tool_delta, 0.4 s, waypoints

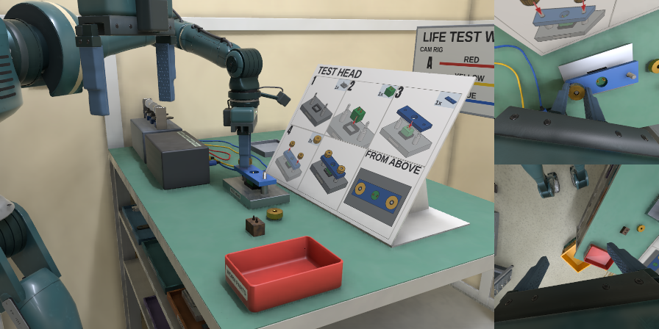R -137 70 525, 0 100 0, 46 0 89, 110. L -6 261 914, 0 100 0, -10 0 -99, 28. Base. Camera 1178, 0 29 96, 100 1 0

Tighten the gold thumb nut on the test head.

R500500499 L500500500500500490473 B500500500
